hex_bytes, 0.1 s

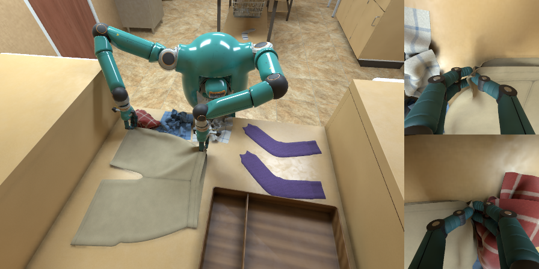R -434 862 795, -4 100 1, 22 0 98, 0, tips 0 -6 142, 12 10 145, -12 7 144. L -31 825 608, 0 100 0, -22 0 -98, 0, tips 0 7 142, 12 -6 144, -12 -7 145. Base. Camera 878, -4 77 64, 100 5 0

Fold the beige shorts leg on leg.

7F98037F9800800800FFF8008557CD8007B17D28007B57DB800800800800800800FFF800800800800800800800800800800800800
